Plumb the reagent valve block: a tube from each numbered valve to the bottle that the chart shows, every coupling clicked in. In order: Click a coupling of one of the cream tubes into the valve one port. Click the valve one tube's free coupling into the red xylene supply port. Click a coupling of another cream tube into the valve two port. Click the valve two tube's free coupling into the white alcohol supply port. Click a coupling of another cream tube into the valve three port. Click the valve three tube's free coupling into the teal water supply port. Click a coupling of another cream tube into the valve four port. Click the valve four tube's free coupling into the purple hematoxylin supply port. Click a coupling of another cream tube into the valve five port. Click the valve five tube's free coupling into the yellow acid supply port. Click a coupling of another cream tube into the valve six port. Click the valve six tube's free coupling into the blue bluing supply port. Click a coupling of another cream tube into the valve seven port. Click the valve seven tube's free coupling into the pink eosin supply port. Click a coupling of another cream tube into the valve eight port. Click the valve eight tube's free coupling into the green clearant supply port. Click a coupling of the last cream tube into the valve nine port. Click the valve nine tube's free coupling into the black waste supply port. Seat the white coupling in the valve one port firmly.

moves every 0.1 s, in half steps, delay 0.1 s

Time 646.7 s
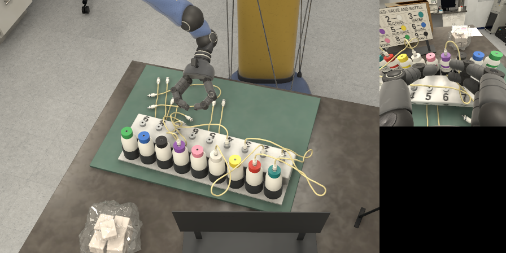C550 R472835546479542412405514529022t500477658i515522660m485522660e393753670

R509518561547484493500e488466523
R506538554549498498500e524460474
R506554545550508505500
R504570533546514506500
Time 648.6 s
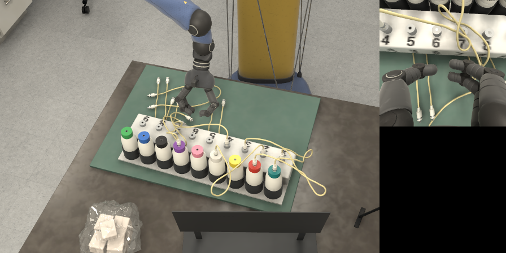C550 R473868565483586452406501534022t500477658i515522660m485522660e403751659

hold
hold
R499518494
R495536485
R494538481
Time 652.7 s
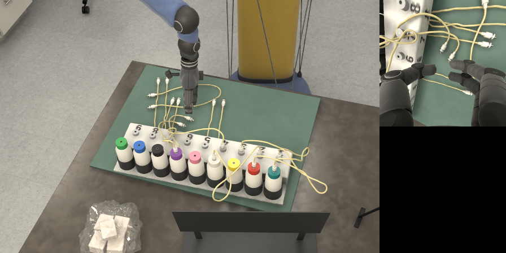C550 R468862571493598482519519596026t500475658i515523660m485524660e401750660

R501504506511572486500e519486483
R500502504510564489500e521486482
R501506506509554492500e516488487
R502504504505542496500
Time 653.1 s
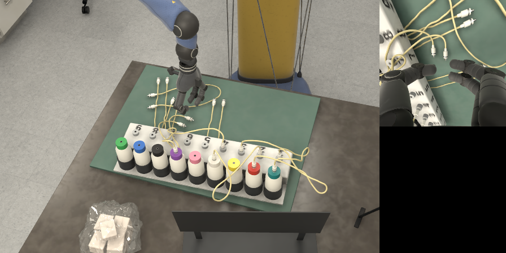C550 R468864572496600491561509579026t500475658i515523660m485524660e404746658

R502508504503530497500e509500492
R502504504502516499500e507492495
hold
R503498503500500500500
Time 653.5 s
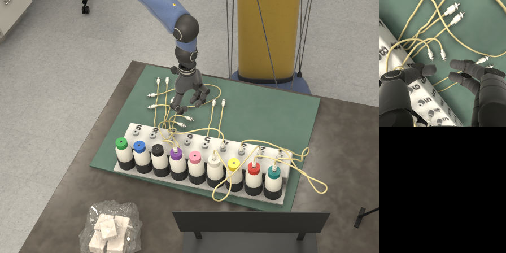C550 R468865572496600494575507566026t500475658i515523660m485524660e406744656

hold
hold
hold
R493508509
R483520516498500501500
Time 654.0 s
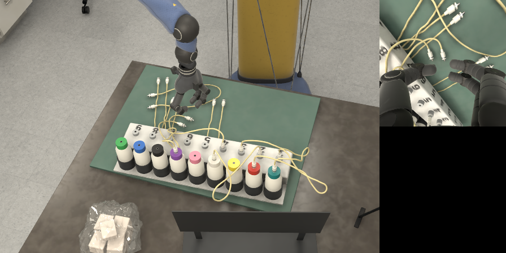C550 R468865572496600494575507566026t500475658i515523660m485524660e406744656

R480530520494500502500
R484536518494500502500
R490538511
R496534506498500501500
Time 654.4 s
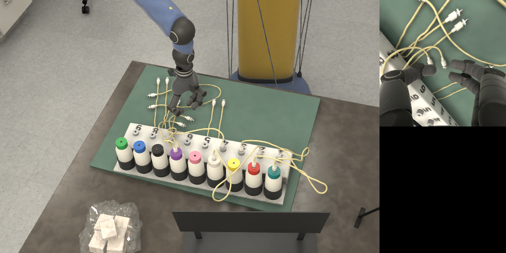C550 R463873576495600492575509566026t500475658i515523660m485524660e402749660

R502530504
R503526503
R502522504
R501516502t500505500i500496500m500496500
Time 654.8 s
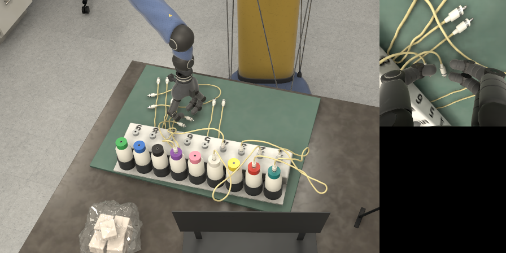C550 R463880576495599491575510566026t500475658i515523660m485524660e402753659

R501510502t500506500i500495500m500495500
R503506501i500495500m500495500
R503502503t500503500i500495500m500495500
Rt500502500i500495500m500495500
